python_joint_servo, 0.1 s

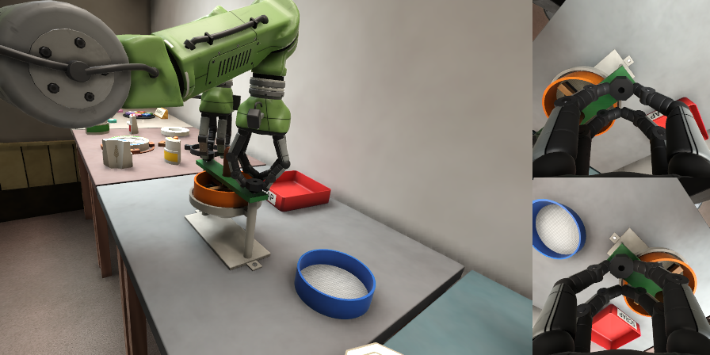R joints -16 -28 87 53 122 145 2, 447 -93 168, 0 0 -100, -72 69 0, 25, tips 19 -20 146, 18 21 146, -18 6 141, -18 -5 142. L joints -18 -20 70 69 105 165 -4, 442 79 169, 0 -1 -100, 61 80 0, 25, tips 19 20 146, 18 -21 147, -18 -5 142, -18 6 142. Torso joints 809. Base. Camera 161 -502 355, 56 75 -34, 82 -56 11
right.servo_j([-0.277, -0.495, 1.523, 0.922, 2.131, 2.537, 0.032])
right.gripper.move(0.025)
right.move_thumb(0.019, -0.020, 0.146)
right.move_index(0.018, 0.021, 0.146)
right.move_middle(-0.018, 0.006, 0.141)
right.move_ring(-0.018, -0.005, 0.142)
left.servo_j([-0.315, -0.356, 1.229, 1.196, 1.833, 2.880, -0.075])
left.gripper.move(0.025)
left.move_thumb(0.019, 0.020, 0.146)
left.move_index(0.018, -0.021, 0.147)
left.move_middle(-0.018, -0.005, 0.142)
left.move_ring(-0.018, 0.006, 0.142)
torso.move(0.809)
base.move(0.000, 0.000, 0.000)

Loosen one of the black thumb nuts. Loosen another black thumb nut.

right.servo_j([-0.293, -0.523, 1.541, 0.934, 2.123, 2.548, -0.434])
right.gripper.move(0.010)
right.move_thumb(0.019, -0.001, 0.139)
right.move_index(0.018, -0.005, 0.136)
right.move_middle(-0.018, -0.003, 0.136)
right.move_ring(-0.018, 0.004, 0.137)
left.servo_j([-0.295, -0.350, 1.226, 1.196, 1.818, 2.894, 0.360])
left.gripper.move(0.010)
left.move_thumb(0.019, 0.001, 0.139)
left.move_index(0.019, 0.007, 0.135)
left.move_middle(-0.018, 0.006, 0.136)
left.move_ring(-0.018, -0.005, 0.136)
torso.move(0.808)
